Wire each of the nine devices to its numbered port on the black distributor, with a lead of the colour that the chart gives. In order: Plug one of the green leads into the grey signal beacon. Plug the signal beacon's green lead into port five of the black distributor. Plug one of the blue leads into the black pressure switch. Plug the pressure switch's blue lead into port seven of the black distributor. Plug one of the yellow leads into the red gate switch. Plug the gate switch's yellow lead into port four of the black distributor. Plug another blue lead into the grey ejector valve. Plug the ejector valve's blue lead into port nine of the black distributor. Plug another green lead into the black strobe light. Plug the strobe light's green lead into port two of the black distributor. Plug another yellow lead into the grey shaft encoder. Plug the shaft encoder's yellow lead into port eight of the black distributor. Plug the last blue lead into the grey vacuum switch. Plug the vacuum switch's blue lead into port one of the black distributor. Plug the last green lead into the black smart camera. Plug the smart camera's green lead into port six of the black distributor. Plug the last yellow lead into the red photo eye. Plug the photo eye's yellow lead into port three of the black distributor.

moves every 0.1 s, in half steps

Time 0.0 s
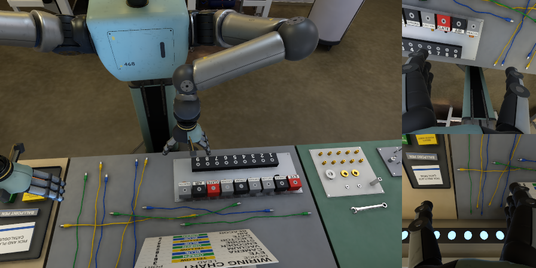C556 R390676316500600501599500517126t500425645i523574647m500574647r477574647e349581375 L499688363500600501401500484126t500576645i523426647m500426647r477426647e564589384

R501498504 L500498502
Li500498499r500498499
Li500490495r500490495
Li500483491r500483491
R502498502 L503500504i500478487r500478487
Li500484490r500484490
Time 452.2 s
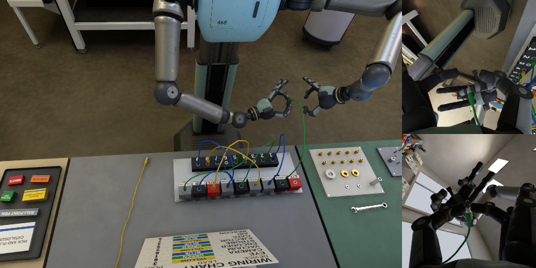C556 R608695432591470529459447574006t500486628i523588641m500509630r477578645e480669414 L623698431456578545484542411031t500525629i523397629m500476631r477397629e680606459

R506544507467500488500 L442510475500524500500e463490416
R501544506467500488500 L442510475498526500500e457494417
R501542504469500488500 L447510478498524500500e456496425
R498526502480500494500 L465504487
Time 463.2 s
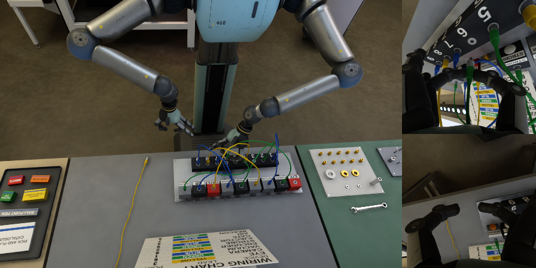C556 R479734415499600492600500492029t500476629i523602629m500522631r477602629e413630428 L543739385465587464575503434007t500514629i523423646m500490631r477421645e638643418

hold
R504500501 L502500502
hold
hold
hold
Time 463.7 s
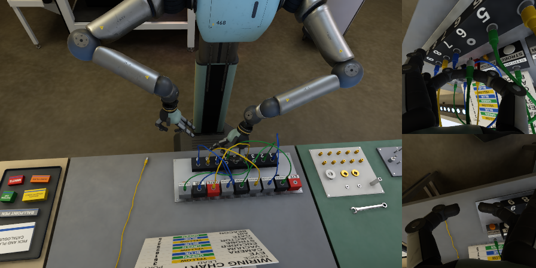C556 R479734414499600492600500492029t500476629i523602629m500522631r477602629e413631427 L543739384465587464575503434007t500514629i523423646m500490631r477421645e638643418

L501514504500498502500
L503528505500496502500
L504530507
L503522505500498502500
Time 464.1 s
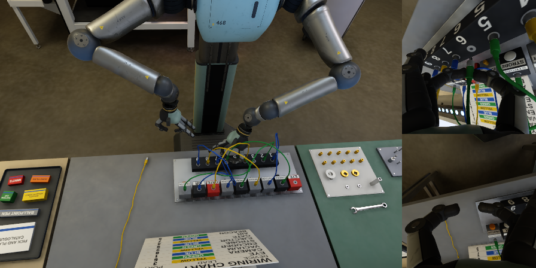C556 R479734414499600492600500492029t500476629i523602629m500522631r477602629e413631427 L543744385465586464576504435007t500514629i523423646m500490631r477421645e637646419

L503516504
L502512502
L501512504
L501512504
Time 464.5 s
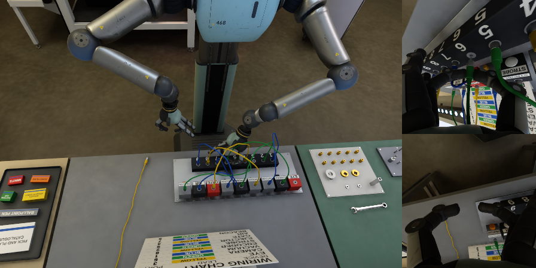C556 R479734414499600492600500492029t500476629i523602629m500522631r477602629e413631427 L543747385465586464576504435007t500514629i523423646m500490631r477421645e637648420

L502512502500500500500
L503512504
L503516504
L503520504
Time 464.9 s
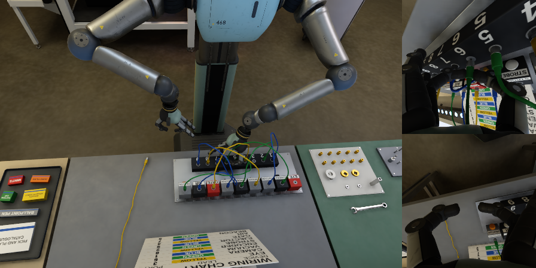C556 R479734415499600492600500492029t500476629i523602629m500522631r477602629e413631427 L543749385465586464576504435007t500514628i523423646m500489631r477421645e636649421

L503522505
L506524507e492508500
L504520507
hold
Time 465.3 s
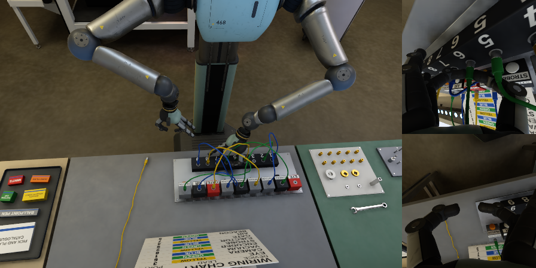C556 R479734415499600492600500492029t500476629i523602629m500522631r477602629e413631427 L543751385465586464576504435007t500514628i523423646m500489630r477421645e636649420

hold
L503512505
L503506504
L502500502
L500496502
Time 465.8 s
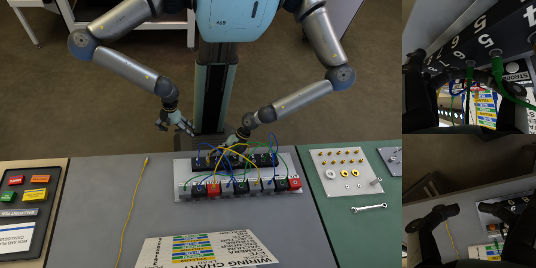C556 R479734414499600492600500492029t500476629i523602629m500522631r477602629e413631427 L543751385465587464576504435007t500514628i523423646m500490630r477421645e636649420

hold
hold
hold
hold
L500496500
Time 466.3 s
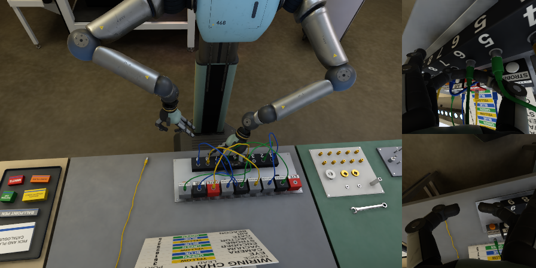C556 R479734414499600492600500492029t500476629i523602629m500522631r477602629e413631427 L543750385465587464576504435007t500514628i523423646m500490631r477421645e636649420

hold
hold
hold
Lt500485491i500497499m500525482r500498499
Lt500493496i500488493m500512491r500489494
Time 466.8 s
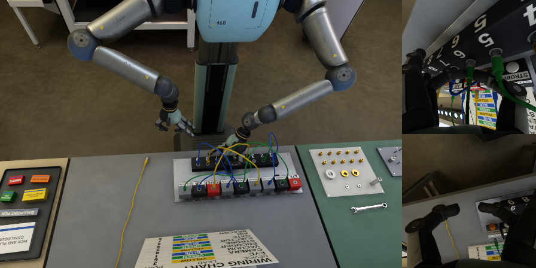C556 R479734414499600492600500492029t500476629i523602629m500522631r477602629e413631427 L543750385465587464576504435007t500514628i523421645m500490631r477421645e636649420

Lt500503499i500482489m500496498r500482489
Lt500507501i500484490m500490500
Lt500508501i500487491m500489500r500487491
Lt500508501i500491493m500491501r500490492
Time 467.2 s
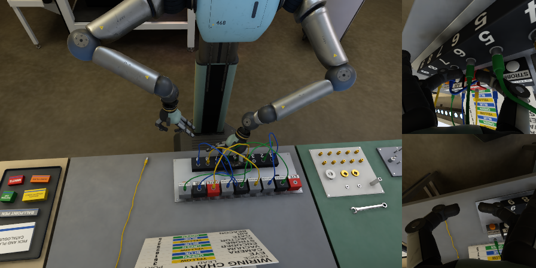C556 R479734414499600492600500492029t500476629i523602629m500522631r477602629e413631427 L543750385465586464576504435021t500520629i523403634m500481630r477402634e636649420

Lt500506501i500493494m500496501
Li500495496m500500501
L503486505m500501500
L502466508
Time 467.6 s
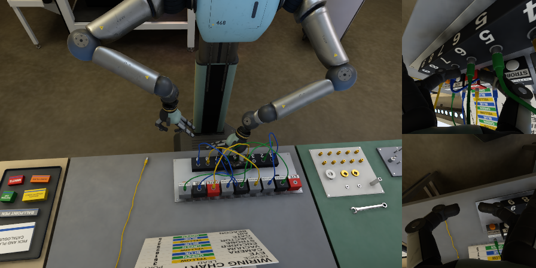C556 R479734414499600492600500492029t500476629i523602629m500522631r477602629e413631427 L543748386465586464576504435027t500524629i523397629m500480631r477398630e636649420

L502452512
L504452518t500499500
L503462534t500498500
L503476555t500497500e513492504
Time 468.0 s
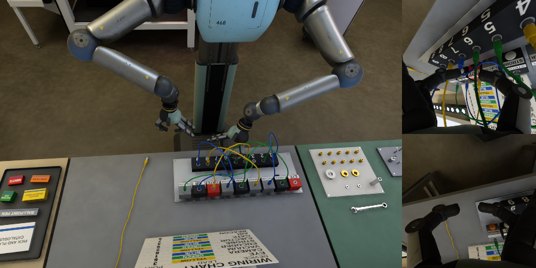C556 R479734414499600492600500492029t500476629i523602629m500522631r477602629e413631427 L543739391465586464576504435026t500524629i523397629m500480631r477398630e640645420

L504486573
L504490579
L504492583
L506490578
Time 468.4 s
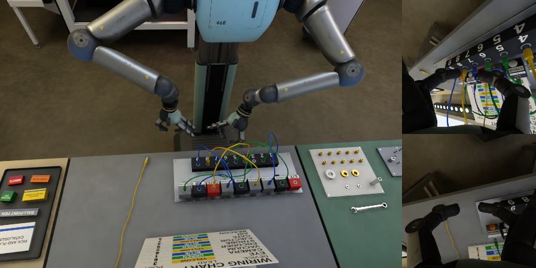C556 R479734414499600492600500492029t500476629i523602629m500522631r477602629e413631427 L544737408465586464576504435024t500522629i523397629m500480631r477398630e643647423

L504492560e506506507
L502496530
hold
hold
